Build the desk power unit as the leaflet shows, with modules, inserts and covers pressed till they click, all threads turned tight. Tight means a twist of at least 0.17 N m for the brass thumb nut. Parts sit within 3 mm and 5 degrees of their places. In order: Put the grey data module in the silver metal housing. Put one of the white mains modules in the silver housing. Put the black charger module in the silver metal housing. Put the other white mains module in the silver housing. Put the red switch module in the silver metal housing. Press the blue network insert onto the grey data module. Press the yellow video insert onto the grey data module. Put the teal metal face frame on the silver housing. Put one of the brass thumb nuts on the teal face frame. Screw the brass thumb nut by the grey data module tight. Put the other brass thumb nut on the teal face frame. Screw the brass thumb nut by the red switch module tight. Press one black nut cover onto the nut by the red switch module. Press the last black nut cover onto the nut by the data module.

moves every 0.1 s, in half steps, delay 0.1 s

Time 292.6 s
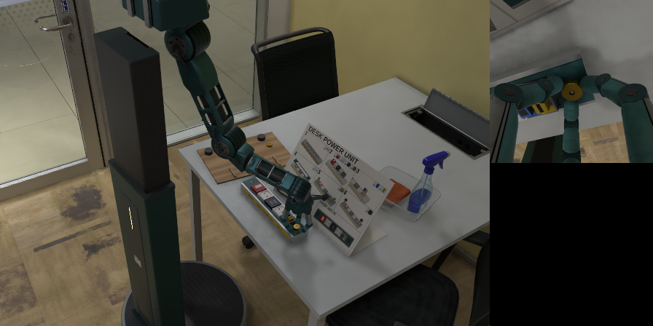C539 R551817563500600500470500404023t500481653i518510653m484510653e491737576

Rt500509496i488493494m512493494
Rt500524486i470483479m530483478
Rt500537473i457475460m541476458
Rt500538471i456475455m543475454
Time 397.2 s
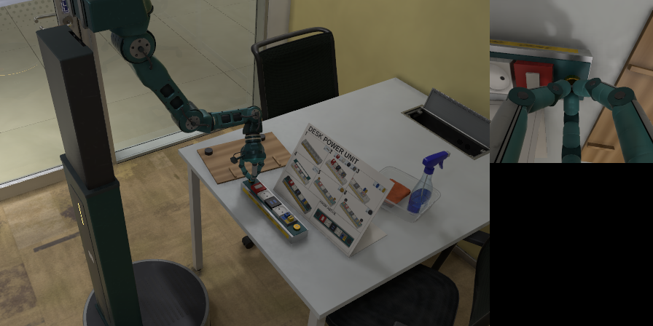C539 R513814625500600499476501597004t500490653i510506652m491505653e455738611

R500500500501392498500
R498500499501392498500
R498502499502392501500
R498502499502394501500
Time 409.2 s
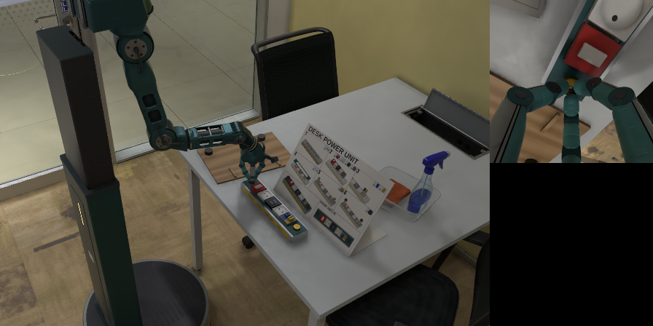C539 R513814625500600500415500447010t500487654i512507654m489507654e435746596

R500500500500410500500i498499499m500500501
R502500501501398498500t500503499i496498499m502499500
R502500501500392500500m503498498
R504500501500390500500i498499499m503498498
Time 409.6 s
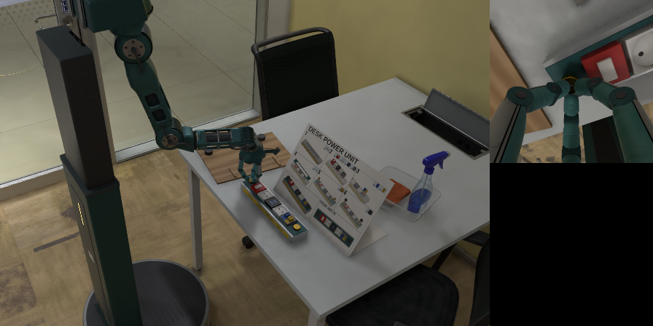C539 R512814625500600500467500406007t500489653i511506653m489507654e441744596

R504500499502390501500
R503500499501392503500
R501498498499392502500
R500498500498390499500
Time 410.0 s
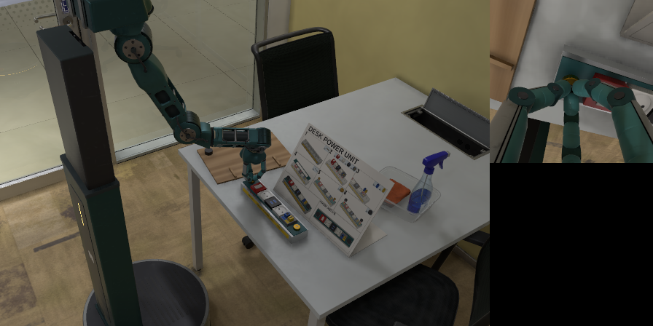C539 R513814625500600501544501410004t500490653i509505652m491505653e456739598

R500500500500392500500
R499500502499392502500
R502500501497392501500
R500500500498390499500
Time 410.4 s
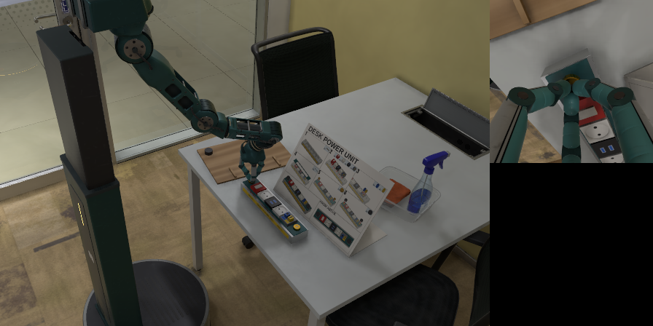C539 R513814625500600501595501469004t500490653i509505652m491505653e469731603

R499498502500392500500
R499498502500392500500
R499498502498392499500
R497502501498392499500
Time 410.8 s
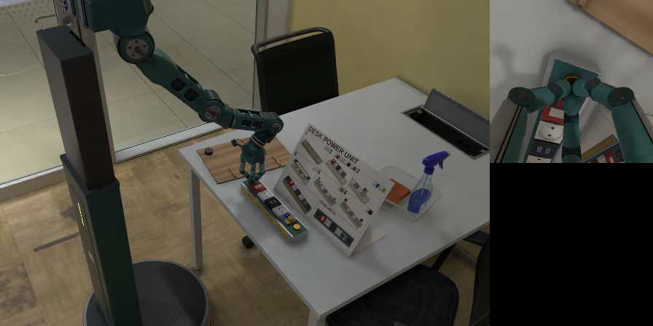C539 R513814625500600501588500547004t500490653i509505652m491505653e474726611

R499502502498392499500
R500500500498390499500
R498500499498392499500
R498500499500392500500
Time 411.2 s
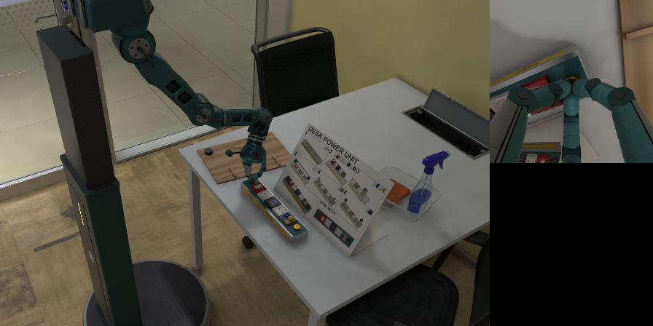C539 R513814625500600500528500596004t500490653i509505652m491505653e465732614

R499500502500392500500
R497500501501392498500
R498502499501392498500
R498502499501392498500
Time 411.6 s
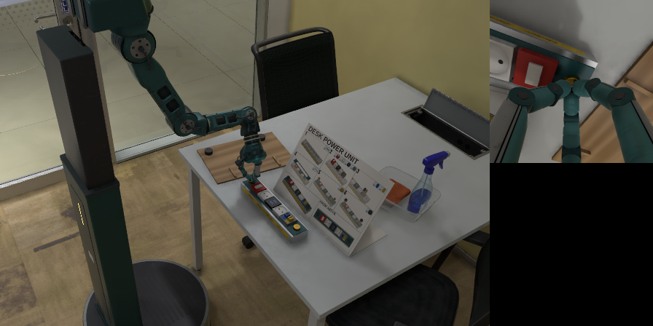C539 R513814625500600500452500588004t500490653i509505652m491505653e451740609

R501500498501420498500
R500500500501462498500
hold
hold
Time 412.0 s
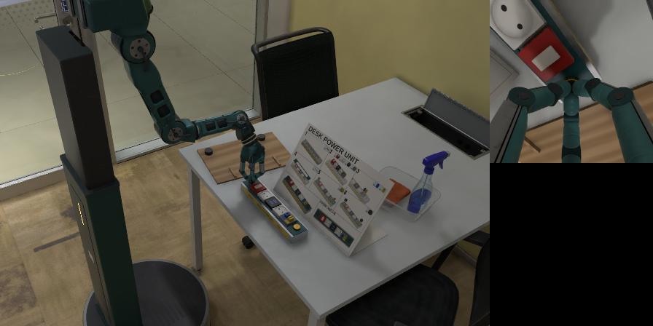C539 R513814625501600499417501556004t500490653i509505652m491505653e442744603

R500500500500494500500
R498500499500456500500
R498500499502416501500
R499500497502404501500
